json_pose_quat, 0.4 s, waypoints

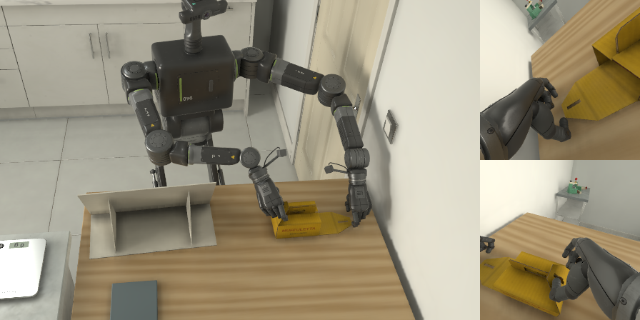R 602 171 102, 15 48 -86, 98 -17 7, 31, tips 16 15 107, 16 78 107, 6 44 74, -9 40 66, -21 39 60. L 624 422 20, 0 0 -100, -99 17 0, 31, tips 16 -15 107, 16 -79 107, 6 -43 74, -10 -40 66, -21 -39 60. Base. Camera 1678 -385 1466, -68 24 -69, 29 95 5
{"right": {"position": [0.602, 0.171, 0.102], "rotation": [0.140, -0.732, -0.629, -0.221], "gripper": 0.031, "thumb": [0.016, 0.015, 0.107], "index": [0.016, 0.078, 0.107], "middle": [0.006, 0.044, 0.074], "ring": [-0.009, 0.040, 0.066], "little": [-0.021, 0.039, 0.060]}, "left": {"position": [0.624, 0.422, 0.020], "rotation": [0.000, 0.646, -0.763, 0.001], "gripper": 0.031, "thumb": [0.016, -0.015, 0.107], "index": [0.016, -0.079, 0.107], "middle": [0.006, -0.043, 0.074], "ring": [-0.010, -0.040, 0.066], "little": [-0.021, -0.039, 0.060]}, "base": [0.000, 0.000, 0.000]}

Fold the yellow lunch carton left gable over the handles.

{"right": {"position": [0.602, 0.172, 0.101], "index": [0.016, 0.078, 0.108], "ring": [-0.010, 0.040, 0.065]}, "left": {"position": [0.625, 0.423, -0.004], "rotation": [-0.001, 0.646, -0.764, -0.003], "thumb": [0.016, -0.016, 0.108], "middle": [0.006, -0.043, 0.075], "little": [-0.021, -0.039, 0.059]}}
